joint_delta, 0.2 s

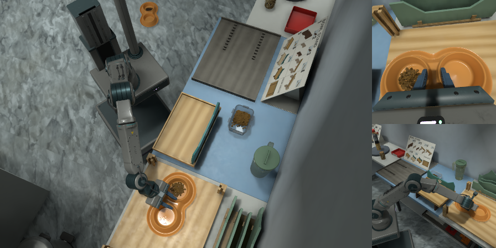R joints 16 47 -9 73 -125 -47 -86, 765 -157 65, 55 32 -77, 51 -86 0, 34. Torso joints 391. Base. Camera 1022 -195 1502, -34 20 -92, 57 82 -4

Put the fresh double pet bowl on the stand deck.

R494485488487487477527467 B500500500
